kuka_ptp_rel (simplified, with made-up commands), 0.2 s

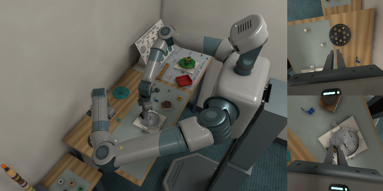R joints 89 9 -121 104 -101 61 -131, 493 13 37, 1 0 -100, -76 65 -1, 15. L joints 66 39 -73 95 72 -93 -37, 632 237 108, 0 0 -100, 100 0 0, 13. Torso joints 839. Base. Camera 85 754 1139, 33 -59 -73, -87 -49 -1

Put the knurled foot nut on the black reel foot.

R: PTP_REL {A1 -1.44, A2 0.31, A3 1.99, A4 -0.14, A5 -0.63, A6 2.17, A7 23.16}
R: GRIP(0.2)
